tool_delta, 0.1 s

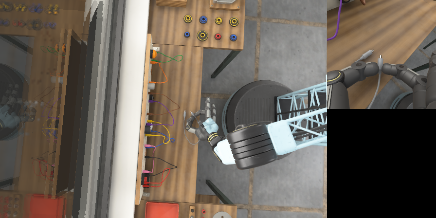R 170 1436 94, -40 67 63, 78 -11 61, 4, tips 0 -17 158, 30 108 170, 0 10 160, -30 111 168. Base. Camera 1467, 1 100 9, 100 -1 0

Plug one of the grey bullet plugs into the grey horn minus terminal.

R505500495500500500496t500508495i500497502m500486491r500492505 B500500500
